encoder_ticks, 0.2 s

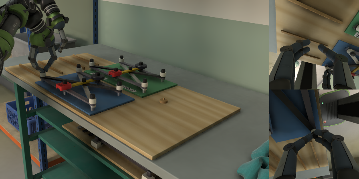R joints -46 -12 124 -29 -88 -132, 341 -20 75, -6 1 -100, -99 13 6, 4, tips 0 -11 144, 12 9 145, -12 9 145. L joints -6 3 114 37 -98 123, 476 111 106, -1 0 -100, 26 -97 0, 21, tips 0 20 145, 12 -19 146, -12 -18 146. Torso joints 681. Base. Camera -161 -1029 429, 65 66 -37, 72 -69 4
1526,1913,3459,1721,1042,546,4,0,-11,144,12,9,145,-12,9,145,1976,2082,3341,2471,933,3447,21,0,20,145,12,-19,146,-12,-18,146,681,0,0,2048

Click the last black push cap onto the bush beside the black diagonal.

1525,1914,3462,1721,1038,545,0,0,1,139,12,-2,140,-12,0,142,1976,2082,3341,2471,932,3448,21,0,19,145,12,-18,146,-12,-18,146,680,0,0,2048
